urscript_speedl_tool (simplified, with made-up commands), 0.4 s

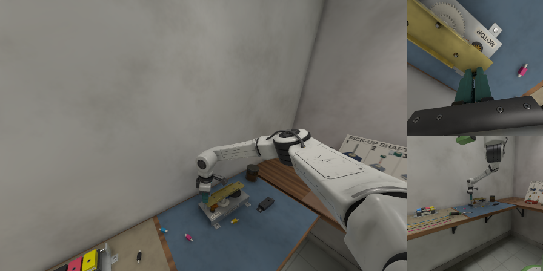R 10 550 513, 0 100 0, -11 0 -99, 9. Base. Camera 1533, 0 37 93, 100 0 0

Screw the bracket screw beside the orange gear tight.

speedl(in_tool([0.000, -0.001, 0.003, 0.00, 0.00, 0.02]), a=5)
rq_move(190)
set_base([0.000, 0.000, 0.000])
